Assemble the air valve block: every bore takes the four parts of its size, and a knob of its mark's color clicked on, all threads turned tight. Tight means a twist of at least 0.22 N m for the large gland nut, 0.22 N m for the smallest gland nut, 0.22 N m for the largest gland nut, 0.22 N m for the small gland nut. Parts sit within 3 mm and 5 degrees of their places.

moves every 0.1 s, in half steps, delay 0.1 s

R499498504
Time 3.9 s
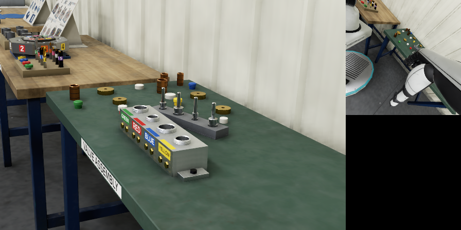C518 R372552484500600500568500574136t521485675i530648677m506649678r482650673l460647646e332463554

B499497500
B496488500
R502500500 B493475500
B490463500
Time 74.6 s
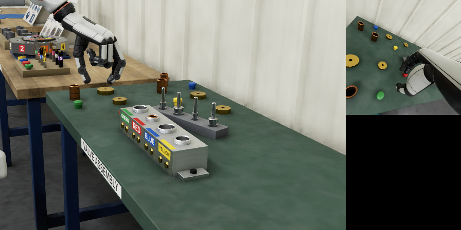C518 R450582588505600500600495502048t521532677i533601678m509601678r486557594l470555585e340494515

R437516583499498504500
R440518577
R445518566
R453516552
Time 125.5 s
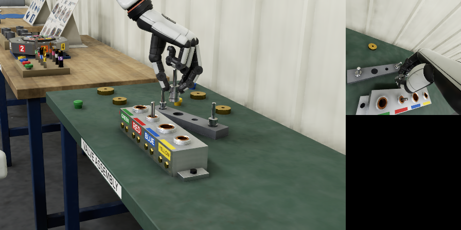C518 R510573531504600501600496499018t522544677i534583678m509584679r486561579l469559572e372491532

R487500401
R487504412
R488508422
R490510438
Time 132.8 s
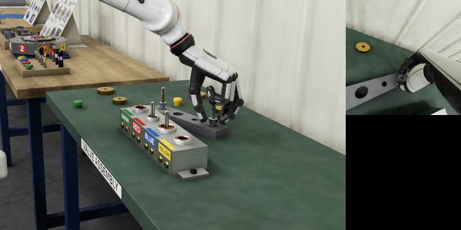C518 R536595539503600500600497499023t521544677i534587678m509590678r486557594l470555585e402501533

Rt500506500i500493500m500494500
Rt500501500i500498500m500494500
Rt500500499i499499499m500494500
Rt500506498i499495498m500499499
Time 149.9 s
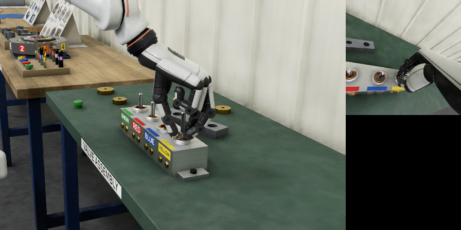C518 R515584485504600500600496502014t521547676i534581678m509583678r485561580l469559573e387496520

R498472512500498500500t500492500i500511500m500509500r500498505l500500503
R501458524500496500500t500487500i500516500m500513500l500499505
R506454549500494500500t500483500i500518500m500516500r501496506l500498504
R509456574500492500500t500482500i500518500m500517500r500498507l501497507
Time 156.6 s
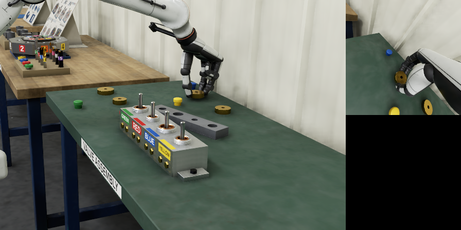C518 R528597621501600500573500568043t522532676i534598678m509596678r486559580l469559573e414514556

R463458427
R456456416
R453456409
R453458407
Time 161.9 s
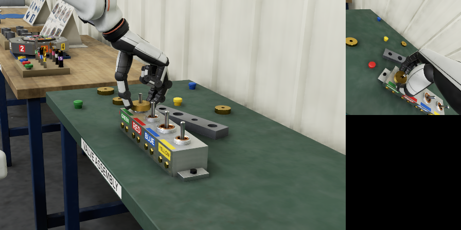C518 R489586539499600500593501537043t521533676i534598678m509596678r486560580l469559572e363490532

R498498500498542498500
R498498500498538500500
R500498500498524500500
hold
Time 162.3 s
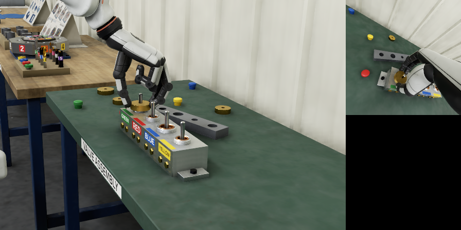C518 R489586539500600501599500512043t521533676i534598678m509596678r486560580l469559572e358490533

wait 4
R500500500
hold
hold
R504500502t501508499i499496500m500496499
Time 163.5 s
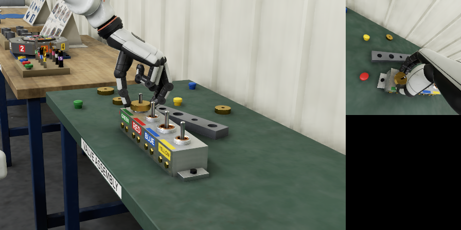C518 R491586542500600500599500512051t521525677i534598678m509596678r486560580l469559572e361490533

R562506538500494500500t500504499i500503500m500504500
R571508509500492498500t498502499i500509500m500511500r500500504l500500503
R568510476502492498500t494497499i500513500m500515500r500498505l500498505
R541508447502492498500t491491500i500513500m500514500r500496506l501497508
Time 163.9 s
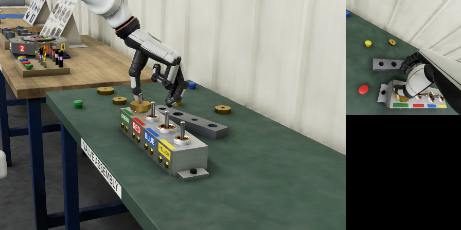C518 R503587547499600500599501517062t531523676i534606678m509606678r486560582l469559574e375492533

R511504433500490498500t486489500r500498508l501498506
R469504442500490498500t484482500i500503500l500501504
R442504468500490498500t490477500r500501505l500500502
R434500510500492498500t499480500r500500503l500500502
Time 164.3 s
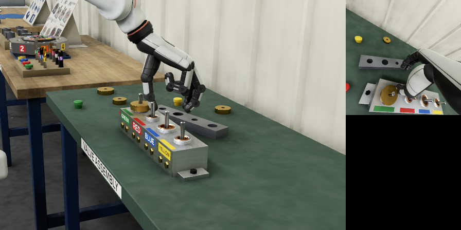C518 R504588536499600500598501522076t514519676i534616678m509617678r486557591l469557582e373492531

R446498541500494498500t503489500l501499503
R476500561500494500500t506500501r500500501l501499502
R506500565500492502500t507507501r500500501
R538502549500492502500t506511501
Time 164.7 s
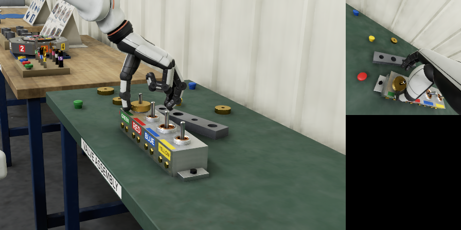C518 R496588547500600500596500528093t519502676i534616678m509617678r486557594l470556585e367491533

R559502524500492500500t504515501
R562502488500492498500t498517500
R550500456500492498500t493514500
R518500436500492498500
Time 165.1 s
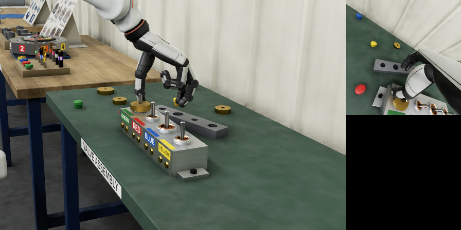C518 R506588549499600500595501531077t533518677i534616678m509617678r486557594l470555585e379493532

R480500435502490498500t488499500
R447498457502490498500t491492500
R431500489500492498500t496487500
R436500528500494500500t502486500
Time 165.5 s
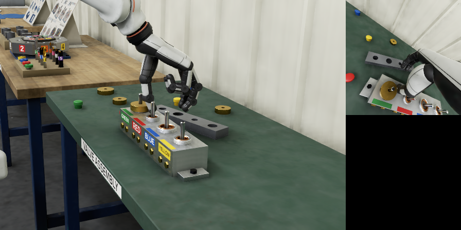C518 R502587537500600500593500537069t513526676i534616678m509617678r486557594l470555585e373492531

R454500557500494502500t507488501
R491500569500494502500t512497501
R526500564500494500500t513505502
R556502537502494500500t508511501
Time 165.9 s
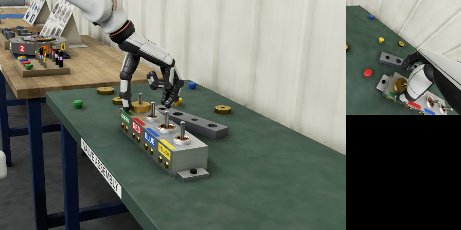C518 R496587550500600500591500543093t524503676i534616678m509617678r486557594l470555585e370491532

R568504505502494500500t502514501
R553502466500492500500t495513500
R530500439500490498500t492510500
R493500432502490496500t489501500
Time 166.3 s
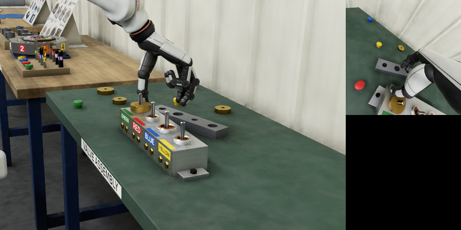C518 R506587548499600500589501546071t532524676i534616678m509617678r486557594l470555585e382493531

R457500444502492498500t488492500
R432500477500492498500t492485500
R426502513500492500500t499482501
R445502549500494502500t506486501
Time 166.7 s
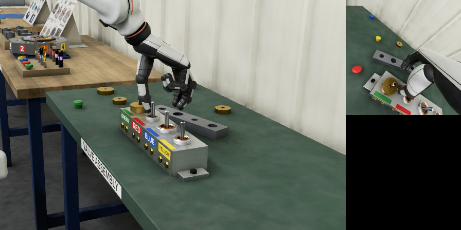C518 R499587539501600500586499551076t510520675i534616678m509617678r486557594l470555585e373492531

R475500569500494502500t511494501
R516502567500494502500t511503501
R548502551502494500500t507508501
R564502516502494500500t502512501
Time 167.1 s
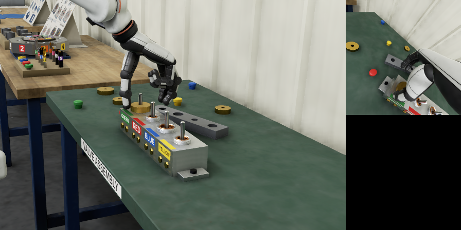C518 R497588553500600500583500556092t527503676i534616678m509617678r486557594l470555585e375492532

R565502478502492500500t496514500
R541500445500492498500t492511500
R509500427500490498500t489503500
R466500437502490498500t489494500
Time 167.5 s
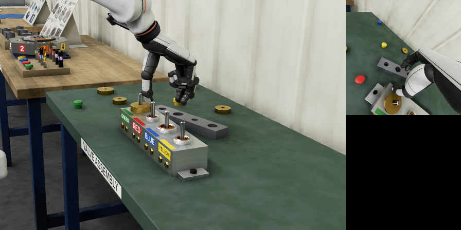C518 R506587548499600500581501559067t529528676i534616678m509617678r486557594l470555585e384494530

R437500456502492498500t491487500
R426500482500492498500t498484501
R430502497500494500500t504480502
R459500505t507490501
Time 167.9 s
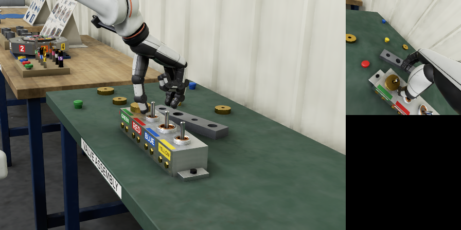C518 R495588540501600501577499564080t515516676i534616678m509617678r486557594l470555585e374492530

Rt504500500
Rt503505500
R498500500t502506500
Rt501502500i500497500m500497500
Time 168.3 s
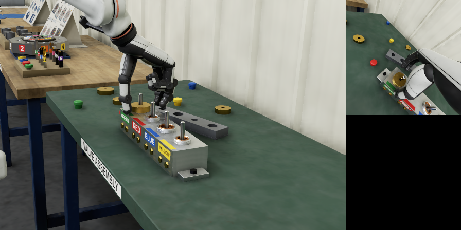C518 R492588540501600501577499564081t520514677i534616678m509617678r486557594l470555585e372491530

R492498499t501505500i500495500m500495500
R488496496i500495500m500495500
R486494496t500505500i500495500m500495500
R488494498t500504500i500495500m500495500
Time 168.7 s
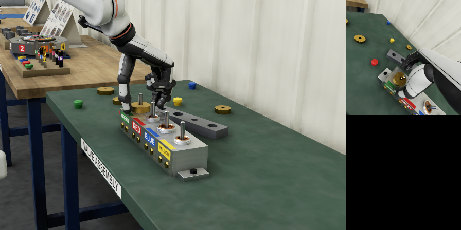C518 R490587540500600501577499564069t522520677i534610678m509611678r486557594l470555585e371491531

R492496499t500504500i500495500m500494500
Rt500504500i500495500m500494500
Rt500504500i500495500m500494500
Rt500504500i500495500m500494500
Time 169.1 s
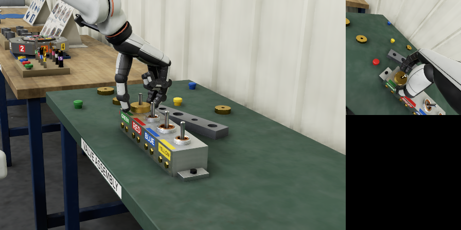C518 R489587539500600500577499564057t522525677i534604678m509603678r486557594l470555585e370491531

Rt500505500i500495500m500494500
R498500500t500505500i500495500m500494500
R498502500t500505500i500495500m500494500
Rt500505500i500495500m500499500
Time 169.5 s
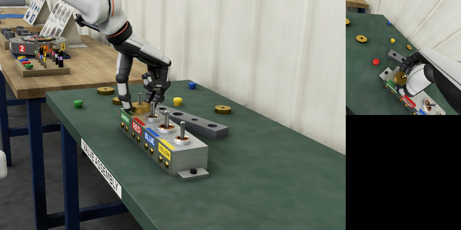C518 R489587539500600501577499564047t522529677i534598678m509597679r486557594l470555585e370491531

R498502500t500506499i500497499m500496498r500500499
Rt501518496i499493498m499491496r500501496l500501497
Rt502529493i498487497m499485495r500500496l501500496
Rt503531492i498485496m499484495r500500496l501501496
Rt503531492i498484496m500483495r500500496l501501496
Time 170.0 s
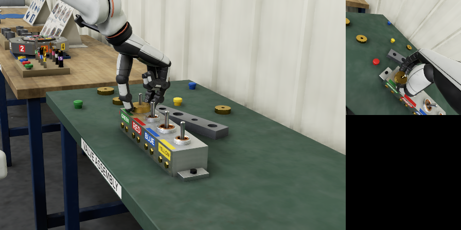C518 R489587539500600501577499564043t521532676i534596678m508596678r486557589l470556581e370491531

Rm500483494r500500496
Rr500501496l500501497
R498502502500502502500r500501496l500501497
R498502502500514502500
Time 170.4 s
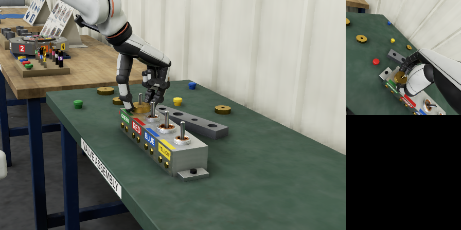C518 R489587539500600501577499564043t521532676i534596678m509596678r486558585l470558577e370491531

R498500500500526500500r499501496l500501497
R498500500498534500500
R498502500498536500500t506532491r499502498l500501498
R500502498498536500500
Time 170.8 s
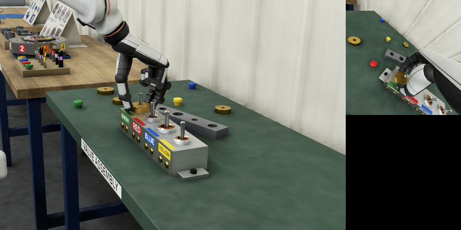C518 R489587540500600501589500546042t516532676i534594678m510597678r486559581l469559573e365491532

R500502498498536500500t510532492r500502499
R501502496498526500500
R500500500500498500500
hold
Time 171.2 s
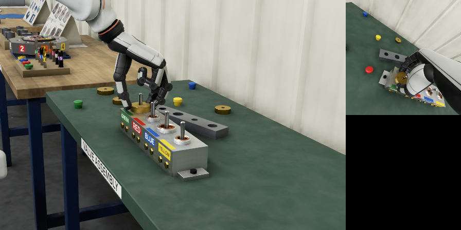C518 R489587540500600501595500531041t519533676i534593677m510597678r486560580l469559573e362490532

R500500498
hold
hold
R500500498500514500500
R498500498500526500500
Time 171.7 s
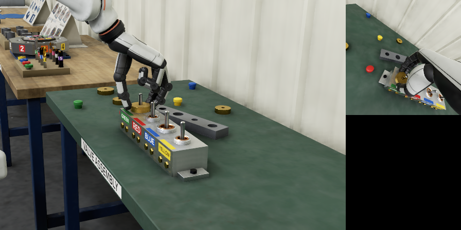C518 R489587540500600501594500534041t521532676i534593677m510597678r486561580l469559573e362490532

R498500498500532500500
R499500496498532500500t508531491i498489497m498481493l500500499
R499500496498524500500
R499500496500516500500
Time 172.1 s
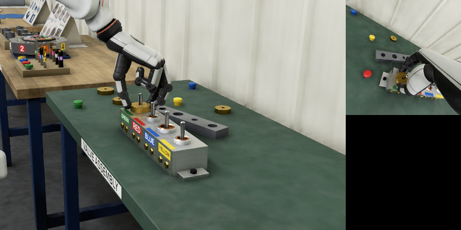C518 R489587541500600501599500515041t519533676i534592677m509598678r486561580l469559572e359490533

R500498498500494500500
Rt509531492m499479493
hold
hold
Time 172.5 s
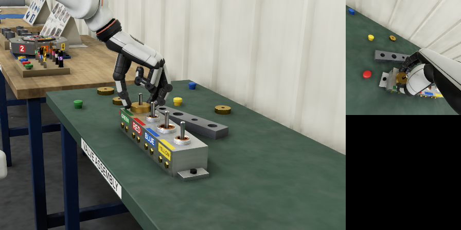C518 R489587541500600501598500517041t522533676i534593677m509598678r486561580l468559572e359490533

hold
Rt504518497i499494499m499489497
R498500500498500500500t500502500i500499500m500499500
Rt500499500i500501500m500501500
R498500500t500499500i500502500m500501500
R498496502t501499500i500502500m500501500
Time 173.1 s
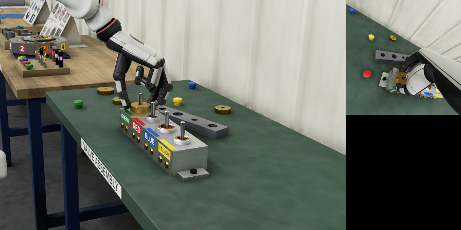C518 R489587541500600500598500518046t521530677i534595678m509600679r486561580l468559572e359490533

R497492508500500500500t501498500i500502500m500502500
R491490523500496500500t500493500i500510500m500508499r500498503l500499502
R484490542500494500500i499511500m500509499r500499505l501497508
R479494566500488500500t500497500m500505499r500499505l501498505
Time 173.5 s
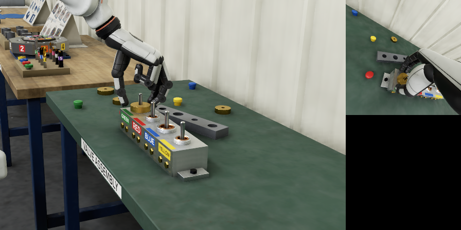C518 R486585547500600500598500521062t521524677i534605678m509609678r486559584l469557577e357490533

R473498581500482500500i500504500r500498509l502497505
R470506593500478500500l501498504
R467508599502474500500i500501500r500499506
R467512603502472502500r500500503l501500503
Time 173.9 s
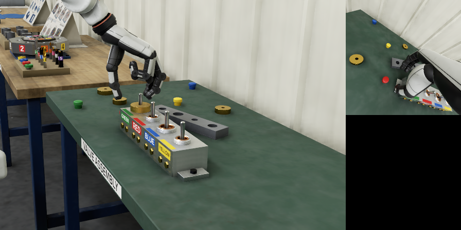C518 R481586565501600499594500535062t521525677i534608678m509609678r486557592l470555582e354491532

R467514603502470502500
R467518603504470501500l500501502
R467520599504472501500
R470522591504476501500
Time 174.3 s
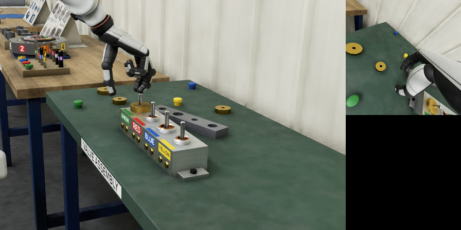C518 R473591589500600499583501556062t521525677i534608678m509609678r486557593l469555584e357490532

R473522581504480501500
R477520566504486501500
R484518548504492501500
R490516531502494500500
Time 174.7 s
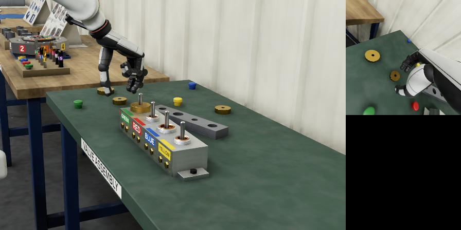C518 R468594601500600499577500564062t521525677i534608678m509609678r486557593l469555584e361490534

R494512515
R497508508
hold
R500500500502500500500
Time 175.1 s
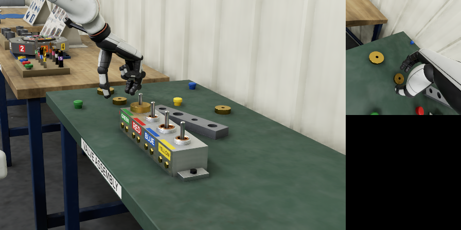C518 R468597604500600499576500565062t521525677i534608678m509609678r486557593l469555584e362490534

hold
hold
hold
R500514498t500505500i500495500m500495500
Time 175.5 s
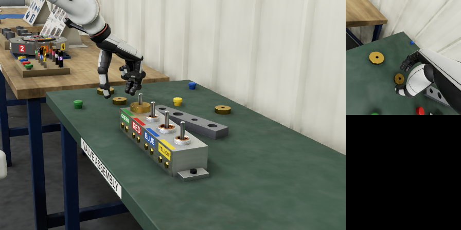C518 R468597604500600500576500565062t521525677i534608678m509608678r486557593l469555584e362490534

R502526498500498500500
R500526500t500505500i500495500m500495500
R500516500t500504500i500495500m500496500
R498508498t500504500i500495500m500496500
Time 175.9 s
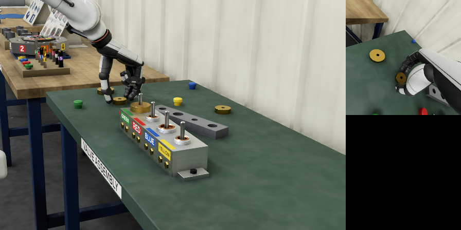C518 R468602604500600500576500565050t522531677i534601678m509602678r486557593l469555584e365491536

Rt500504500i500495500m500496500
Rt500504500i500495500m500496500
Rt500505500i500495500m500496500
Rt500505500i500495500m500496500
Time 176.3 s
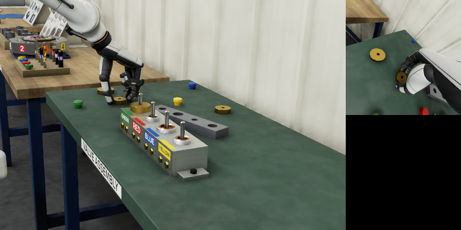C518 R468602604500600500576500565039t522535677i534595678m509597678r486557593l469555584e365491536

Rt499500500i499500500m500496500
Rt500503499i500499500m500499500
Rt500510498i499496499m499497499r500500497l501500498
Rt501515497i499493498m499496498r500500496l501501496
Rt501511498i499495499r500500496
